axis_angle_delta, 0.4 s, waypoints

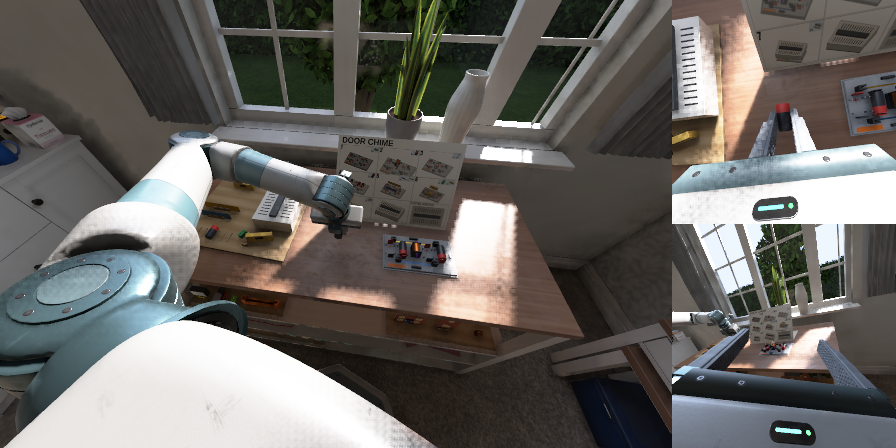R 280 -445 314, 77 63 -7, 56 -73 -38, 128. L 513 250 96, 37 15 -92, 36 -93 -1, 24. Base. Head 30 50. Camera 120 38 651, 56 32 -76, 49 -87 0

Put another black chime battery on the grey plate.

right position: 0.0 -0.1 0.0; rotation: 0.06 -0.96 0.28 0.1
left position: 5.9 -14.3 -1.7; rotation: -0.69 -0.33 0.64 0.7; gripper: 0.0
base: 0.0 0.0 0.0
head: -0.1 0.0
